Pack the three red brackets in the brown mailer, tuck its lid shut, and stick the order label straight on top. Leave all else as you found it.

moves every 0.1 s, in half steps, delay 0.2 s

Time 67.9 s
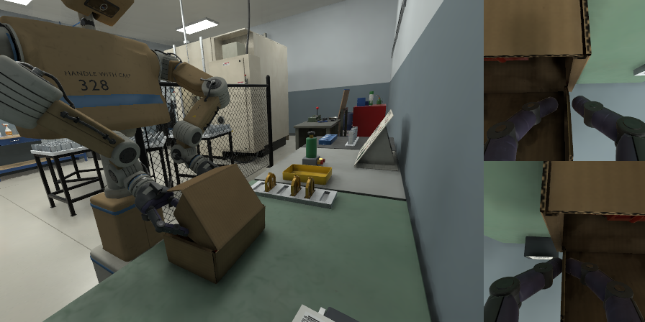C516 R464570359573550454553499584000t500492645i500506646e407492345 L491571405574550456550501586014t500516646i500485647e476493460

L494500538505506509500
L508492551508508517500
L526482560509508525500
L537470566511508528500i500502499
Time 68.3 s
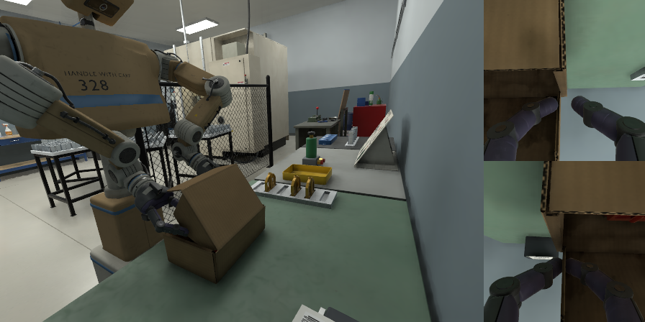C516 R464570359573550454553499585000t500492645i500506646e407492345 L490571412569557454554502584016t500516646i500483647e481489464

L527452557511510530500e549364537
L508434542509510535500e547380573
L483416523505512536500e540406599
L466404507504514534500e525424601
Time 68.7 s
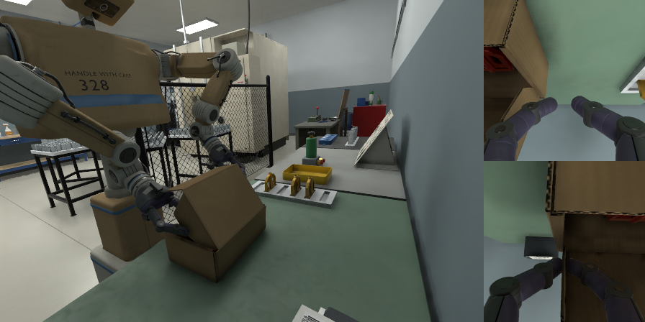C516 R464570359573550454553499585000t500492645i500506646e407492345 L495563424552573455559508581014t500515646i500485647e491463473

R499498501 L457412488504512531500e510446569
L456428472504508529500e500460527
L452450449506504524500e490470474
L449472428507502520500e480478429
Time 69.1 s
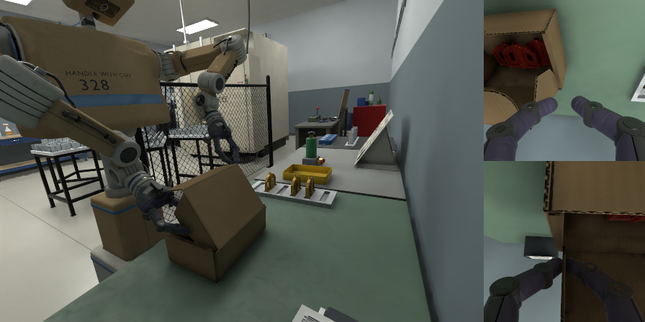C516 R464570359573550454554499584000t500492645i500506646e407492345 L487546422530583454562520576014t500515646i500485647e494451487

L447490416509502516500
L449498416509502513500
L455508425508500512500
L467516439505500509500
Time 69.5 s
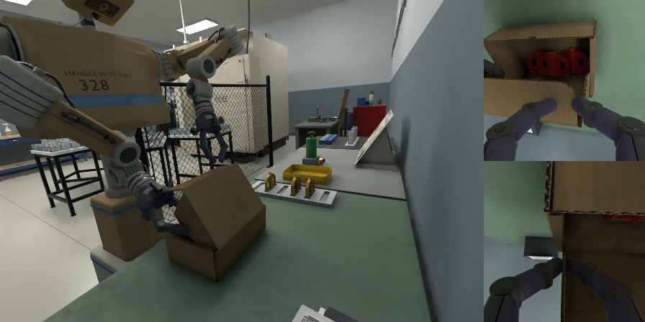C516 R464570359573550454553499584000t500492645i500506646e407492345 L476543406518589459560523577014t500515646i500485647e489448471

L482524459
L493526474
L498522489
L500514494
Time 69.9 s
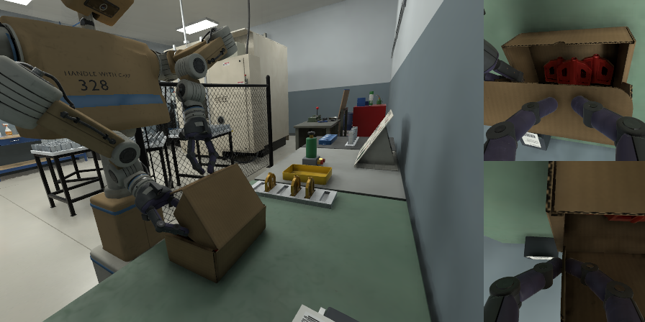C516 R464570359573550454553499585000t500492645i500506646e407492345 L471548396515591461559524577013t500515646i500485647e485453461

L500506500
Lt500501501
hold
hold
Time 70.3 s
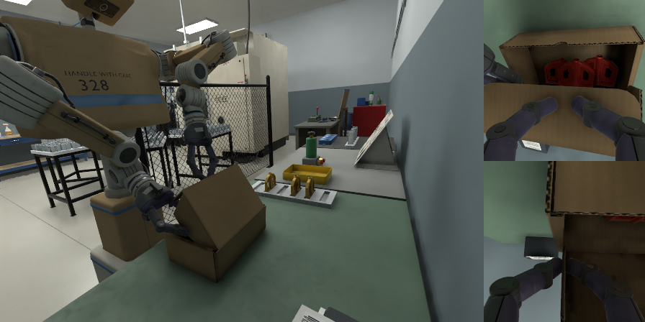C516 R464570359573550454553499585000t500492645i500506646e407492345 L472550395515591461559524577013t500515646i500485647e485455460

Rt500507497i500492497
Rt500499500i500499500
Rt500498500i500502500 Lt500502500
Rt500496500i500504500
Rt500494500i500507500
Rt500494500i500507500 L499498501t500502501
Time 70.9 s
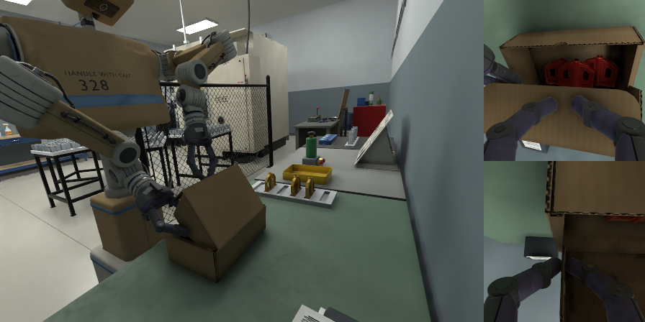C516 R464570359573550454553499584002t500489646i500508646e407492345 L472550395515591461559524577013t500515646i500485647e485455460

Rt500497500
hold
R497498503
R494498505
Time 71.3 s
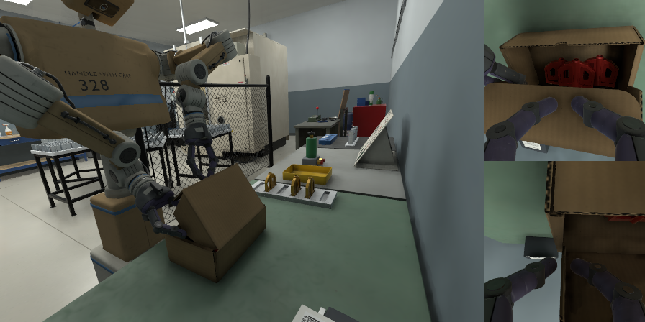C516 R464570359573550454553499584014t500484646i500515646e407492345 L472550395515591461559524577013t500515646i500485647e485455460

R485500508
R472504511 Lt500502501
R462502499505498506500
R456494472512496513500
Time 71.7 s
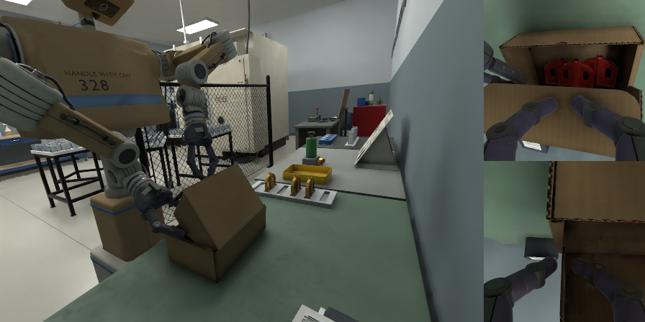C516 R461571361573551454553499585014t500484646i500515646e406494345 L472550395515591461559524577013t500515646i500485647e485455460

R459484448517492519500
R461476430521490524500i500498500
R473464433524492527500e481374434
R494452452527492527500e447402426 Lt500501500
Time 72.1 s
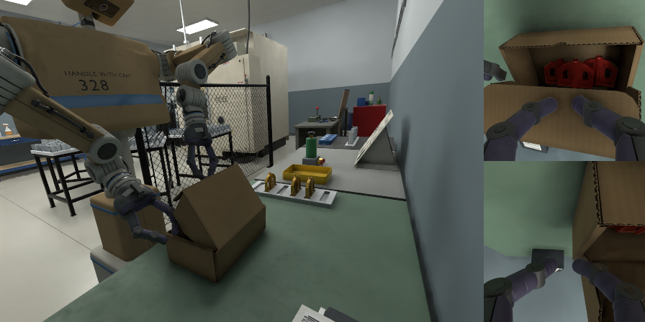C516 R452569351568564465549495587015t500484646i500516646e404479334 L472550395515591461559524577014t500516647i500485647e485455460

R514446471530492527500e437430433
R524440482530492527500e445448453 Le497496494
R531436483528494526500e457460466
R533436486528494526500e470468481
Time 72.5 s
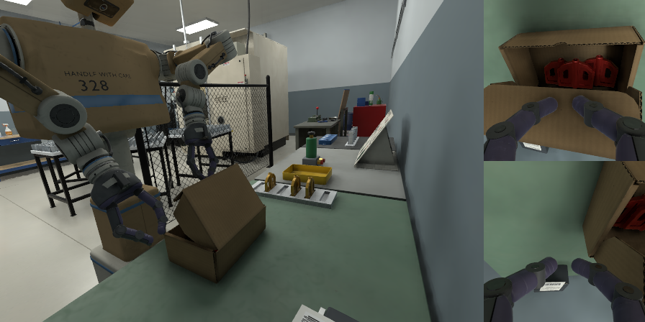C516 R454560344555582483546487588014t500484646i500515647e393462320 L471551395515591461559524577015t500516646i500485647e484454460

R533440492528494526500 L500500503
R535444501527494527500 Lt500500499
R544454522524496524500 L503502503
R552472550520498522500 L505506503
